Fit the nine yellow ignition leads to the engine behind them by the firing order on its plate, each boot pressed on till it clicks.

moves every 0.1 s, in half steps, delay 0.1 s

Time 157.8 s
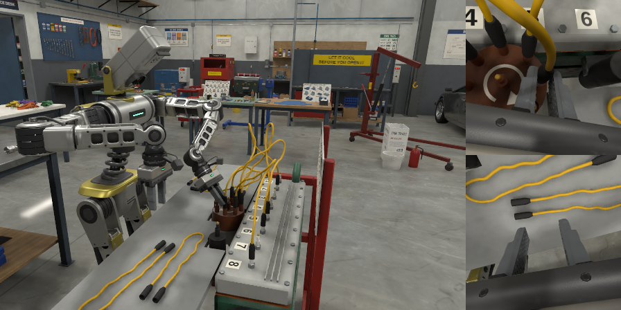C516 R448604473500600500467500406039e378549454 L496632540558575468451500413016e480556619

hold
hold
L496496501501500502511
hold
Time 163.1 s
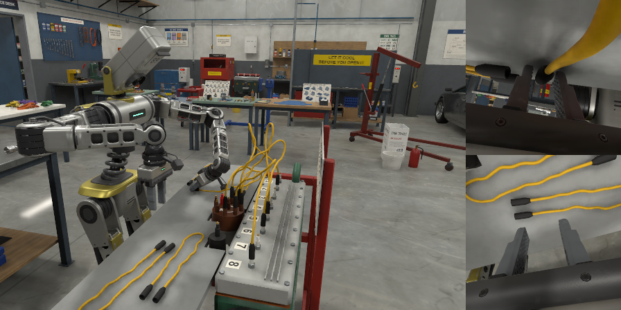C516 R448603473500600500467500406039e378549454 L457648613439568540446500416017e479569650

hold
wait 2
L500474500e504478505
L502446499499500498500
L513426496495500491500
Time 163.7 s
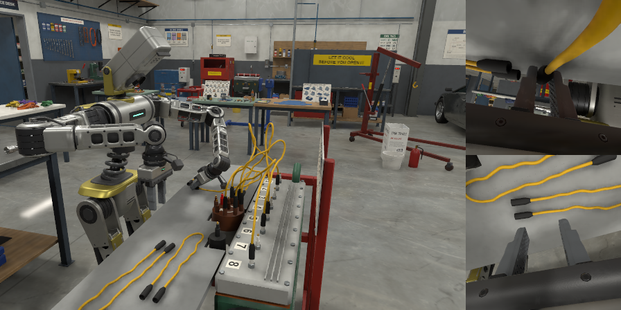C516 R448604473500600500467500406039e378550454 L457640613440570539446501416017e479565651

L527420492490502486500
L542426486486502479500
L550438484482502474500
L555446482481502470500
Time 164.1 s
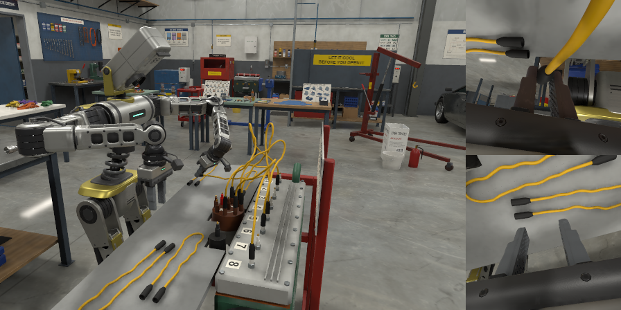C516 R448604473500600500467500406039e378550454 L465627611451581532445500417017e478554658

L557448482481502470500e490454524
L559452481479502470500e488458524
L561456481479504470500e487466527
L565462482479504470500e489476520
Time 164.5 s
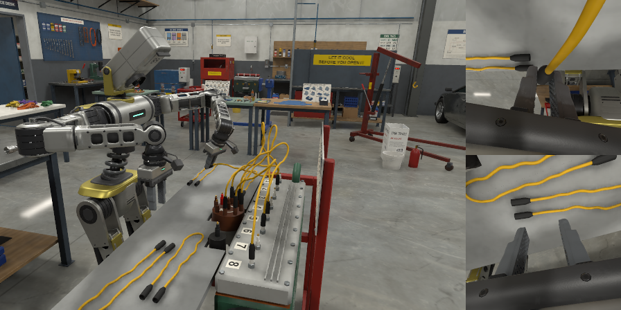C516 R448604473500600500467500406039e378550454 L478616607472594520443500418017e476546663

L569468479479506470500e490482517
L573476478479508470500e492488515
L577482477479508470500e493492512
L580492475477510471500
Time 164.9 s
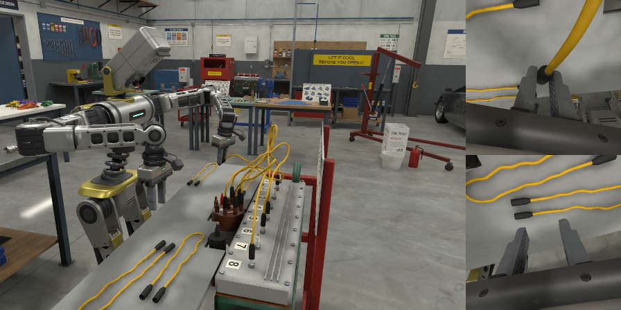C516 R448604473500600500467500406039e378550454 L493610602493600505439500421017e474543666

L580498475478510473500
L580502475478510473500
L578502476476508473500
L575504477476506473500
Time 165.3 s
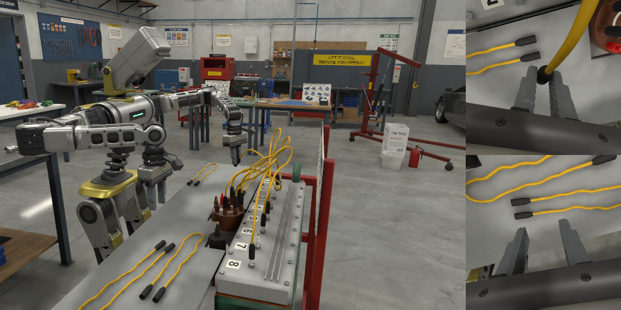C516 R448603473500600500467500406039e378550454 L511610597513598488433500425017e474546668

L573506478475506472500e497516511
L569506479475504472500e496512509
L565506482476502473500
L563506480474502474500
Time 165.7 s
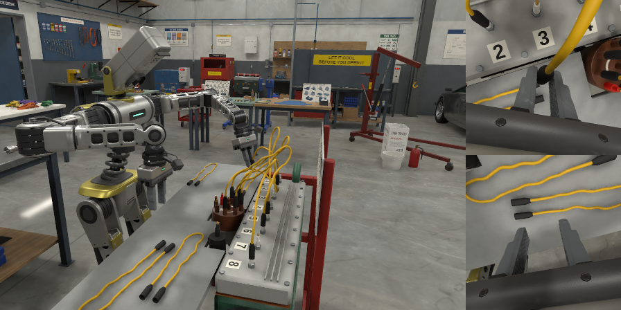C516 R448604473500600500467500406039e378550454 L526612592532590471431500427017e473549670

L562510478474502474500
L559528475479502477500
L555546472485502483500
L547550466492500492500
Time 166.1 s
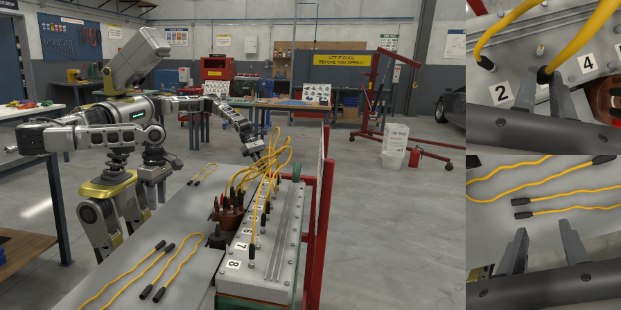C516 R448603473500600500467500406039e378550454 L539618587545578457430500429017e474557668

L540542464
L535526463499500498500
L531514469
L518506483e509500473
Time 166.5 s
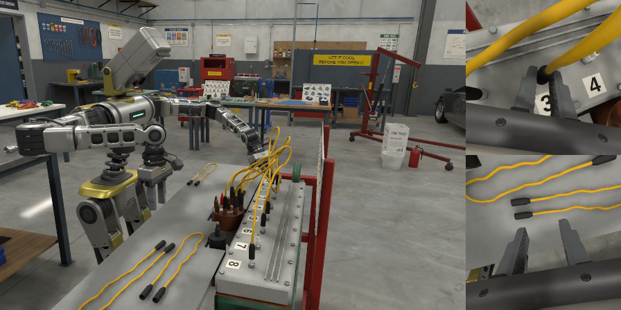C516 R448603473500600500467500406039e378550454 L547624580546577455430500428017e478562658

L505502495
hold
hold
L500508500
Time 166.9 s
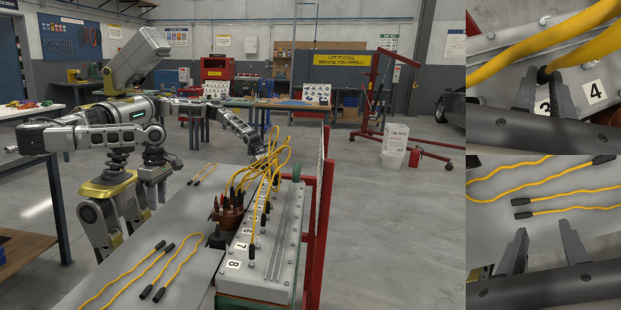C516 R448603473500600500467500406039e378550454 L548624579546577455430500428017e478561657

L500516500
L500520500
L500520500
L500518500
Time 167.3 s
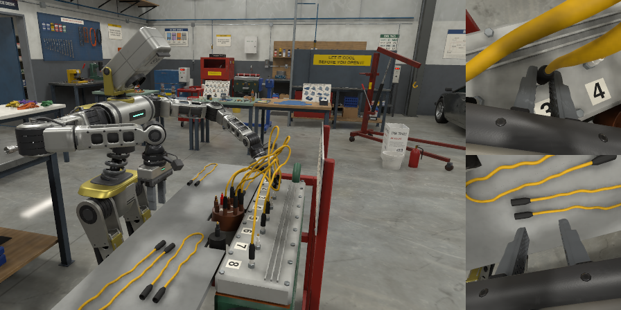C516 R448603473500600500467500406039e378550454 L548629579546577455430500428017e478563656

L500516500
L500514500
L498516501
hold
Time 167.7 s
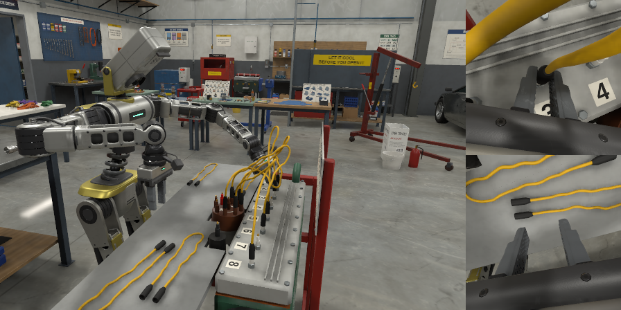C516 R448603473500600500467500406039e378550454 L548630579547576455430500428017e478564656

hold
hold
hold
hold
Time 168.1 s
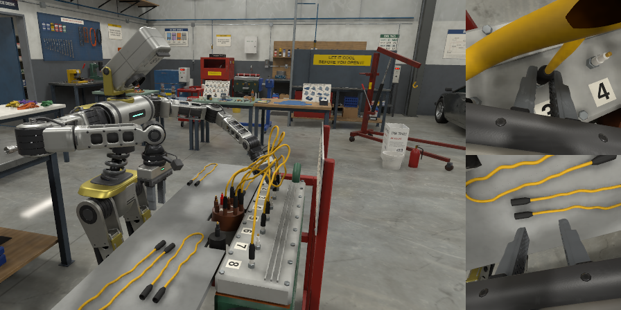C516 R448603473500600500467500406039e378550454 L548630579547576455430500428017e478565656

hold
L498528501
L498542501
L498546501
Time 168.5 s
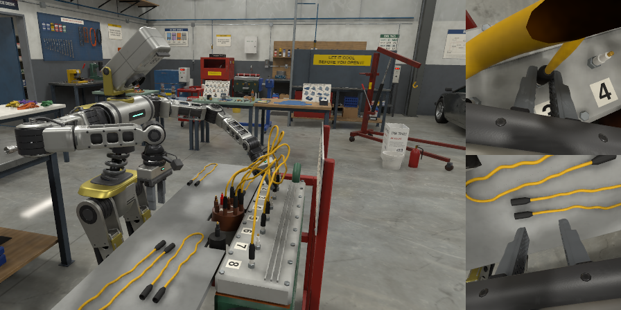C516 R447603473500600500467500406039e378550454 L548631579547575454430500428017e478566655

L496554501
L496558501
L496556501
hold
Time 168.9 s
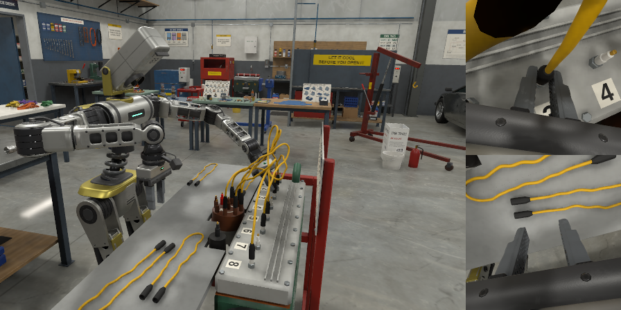C516 R447603473501600500467500406039e378550454 L548633579548574453430500428017e478567655

L496550501
L496536501
L496520501
L496508501e504490493
L496496501
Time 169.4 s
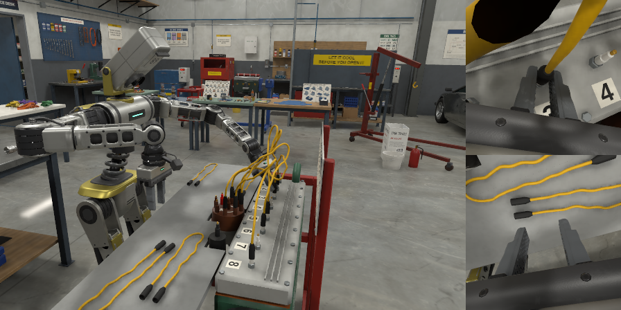C516 R448604473500600500467500406039e378550454 L548633579547576454430500428017e478566655

L498494501
hold
hold
L496494501501500502510
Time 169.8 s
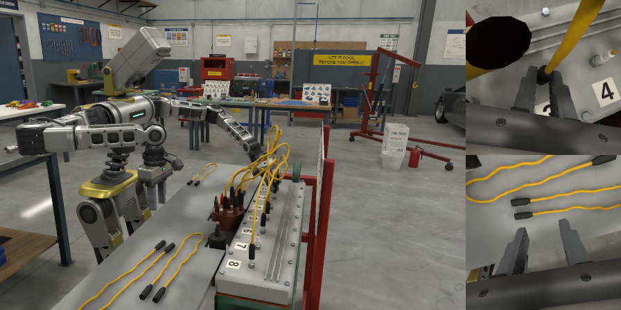C516 R448603473500600500467500406039e378550454 L548633579546577455430500428017e478565655

hold
hold
hold
L493492506
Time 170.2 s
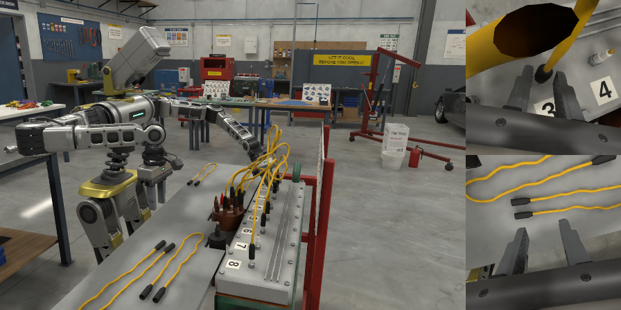C516 R448603473500600500467500406039e378549454 L547632579546577455430500428027e478565655

L482474517
L469454531
L463436537
L451428539503500503500
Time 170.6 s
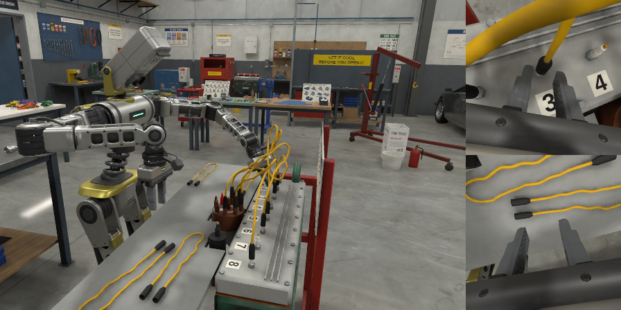C516 R448603473500600500467500406039e378549454 L543625584546577456430500428027e475559665

L434432539508498508500e474454557
L415448538514498515500e474456547
L401470534518496520500e479468535
L392488530516494518500e478476531
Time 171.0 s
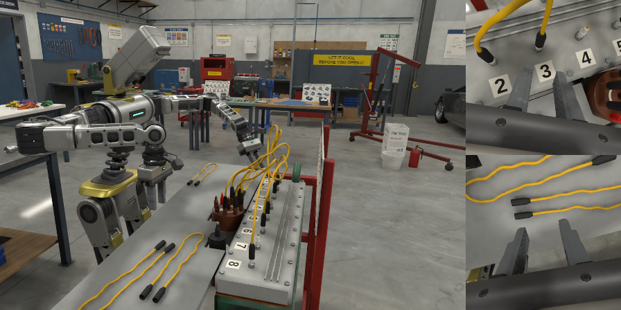C516 R448604473500600500467500406039e378549454 L527612592541583462431501427027e470551676

L392492530510492512500
L393496532506492507500
L395498532503490503500
L408504526501490502500
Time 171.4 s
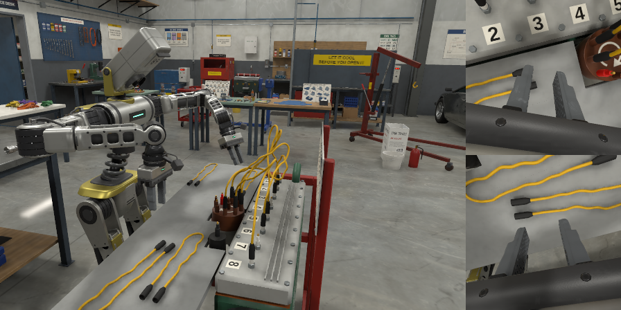C516 R448603473500600500467500406039e378550454 L504610599537588470436501423027e463550685

L427506520501490502500
L452506513
L479502506501498502500
hold
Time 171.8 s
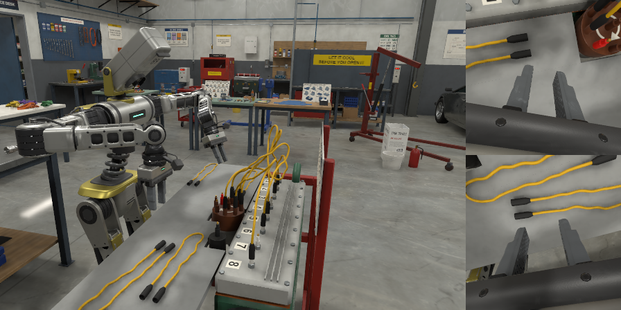C516 R448603473500600500467500406039e378550454 L491611603538588472440500420027e459551689

hold
hold
R501504502501508504500 L500486521504494505505
R501508504505516509500 L502470543507486510511
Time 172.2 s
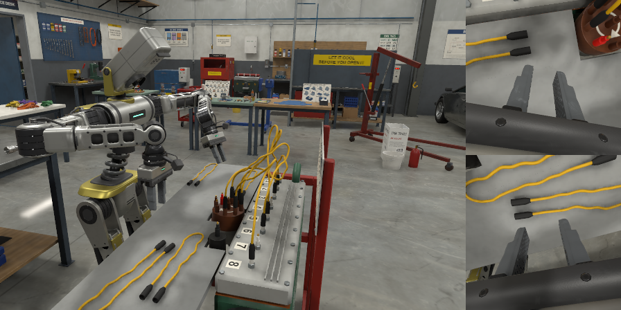C516 R448604473500600500466500406039e379550454 L491610603537589473441500420027e459550689

R500510506506524513500 L503460562511480516500e473478522
R500512508506530515500 L502458574512478521500
R502514508508532514500 L502466581513476523500
R500514508510532514500 L502480581513474523500
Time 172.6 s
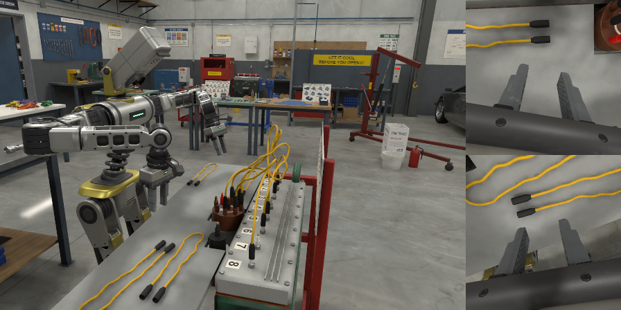C516 R448606474490599507447500415039e384549454 L491601620527595486455500410038e452547695

R500514508510532514500 L502494581511474524500
R502514508510532512500 L502502581509476525503
R502514508511532511500 L502510581508476523500
R502514508511532511500 L503516576508476523500
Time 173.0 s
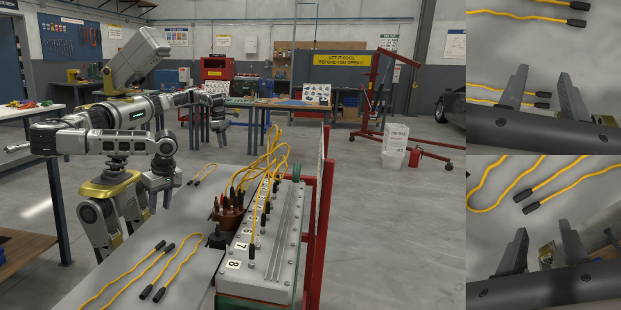C516 R448609476484597516430500429039e387550455 L491601635513599496471500404041e446549699

R501514510513532511500 L501516564505480519500
R503514510513532511500 L501512548504486513500
R502514508515532508500 L501506525502492508500
R502514508515530508500
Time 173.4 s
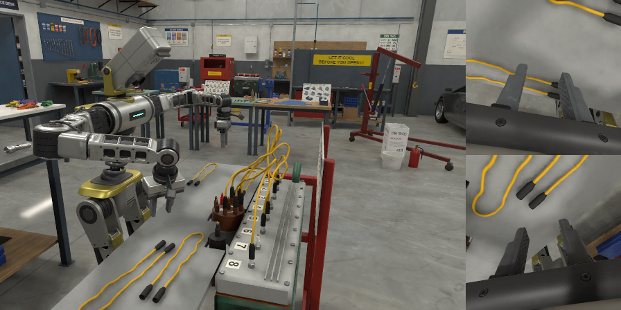C516 R449612478481594530415500448039e388552455 L492603647500600500484500401041e443551701

R502512508514532506500 L500500500
R503512510516532506503
R500514508516532504500
R500514508516532504500
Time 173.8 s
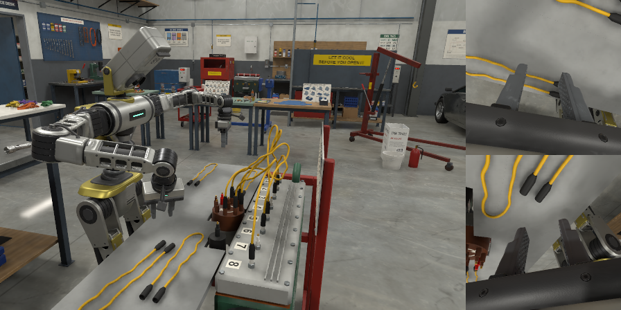C516 R449615480486588545405500469042e386554454 L492604647500600500484500401041e443551701

R503512510518532503500
R505512509517532501507
R504514507517532501500
R502514508517532501506
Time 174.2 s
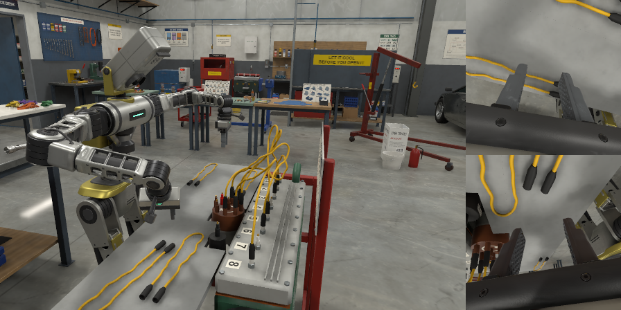C516 R450618482496582557400500493049e381556454 L492604647500600500484500401041e443551701

R502514508516532500500
R502512508516532498507
R502512508516532498500
R502514508517532495507
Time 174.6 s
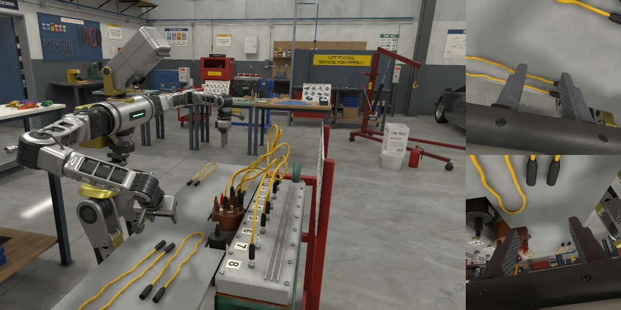C516 R450621483512574566402500517062e375557454 L492604647500600500484500401041e443551701

R505520509517530495500
R502528508515528494500
R502540506509520495500
R501546502504510499500
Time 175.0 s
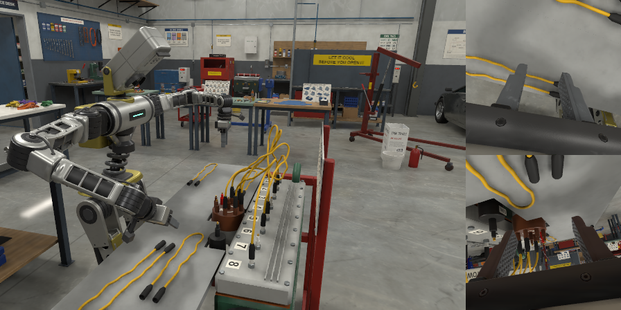C516 R451626485529565570408500538069e371559454 L492604647500600500484500401041e443551701

R502532499
R500512500
hold
hold
